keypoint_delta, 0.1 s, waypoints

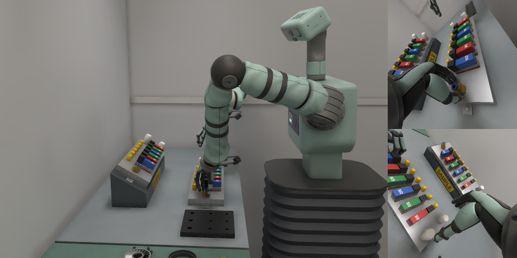R 70 412 1521, 0 100 0, -98 0 -19, 79, tips 12 -6 104, 17 85 105, 3 85 106. L 38 501 1232, 1 100 2, 48 1 -88, 32, tips 13 -17 104, 18 -61 105, 3 -62 105. Base. Camera 549, 0 22 97, 100 0 0

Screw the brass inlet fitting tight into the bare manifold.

R501500500495500500504499501t500500500i500500500m500500500 L503500498511501517483501481t500500500i500500500m500500500 B500501500
